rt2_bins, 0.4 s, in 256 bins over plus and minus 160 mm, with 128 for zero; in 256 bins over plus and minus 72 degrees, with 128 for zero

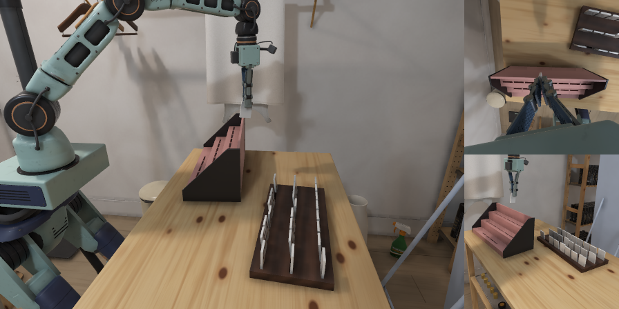R 540 339 264, 0 2 -100, 36 -93 -2, 4. Base. Camera 647 -647 482, -15 91 -38, 99 15 -3

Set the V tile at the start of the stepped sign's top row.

0 101 183 131 133 123 198 255 128 128 128
